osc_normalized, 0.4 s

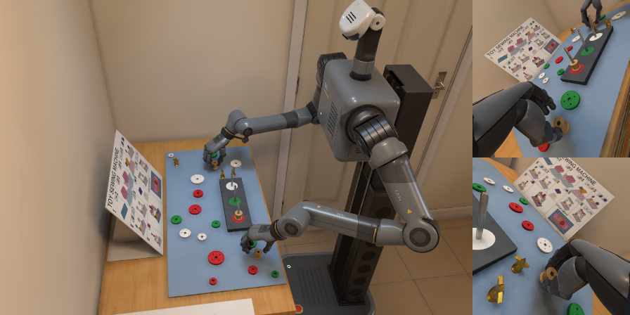R 507 -244 41, 5 1 -100, 94 33 5, 14, tips 17 31 123, 25 63 124, 6 59 124, -13 55 121. L 376 237 62, 6 -3 -100, -90 44 -6, 36, tips 17 -21 124, 26 -73 124, 6 -73 124, -15 -73 121. Base. Camera 541 1135 1181, -7 -78 -63, -100 8 2

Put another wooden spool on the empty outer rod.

[-0.124, 0.253, 0.326, 0.000, 0.000, 0.000, 1.00, 0.000, 0.000, 0.000, 0.000, -0.007, -0.001, 0.000, -0.009, -0.003, 0.000, 0.000, 0.000, 0.001, -0.001, -0.002, 0.000, 0.000, 0.000, 0.25, 0.000, 0.000, 0.000, 0.000, 0.000, 0.000, 0.000, 0.000, 0.000, 0.000, 0.000, 0.000, 0.000, 0.000, 0.000]
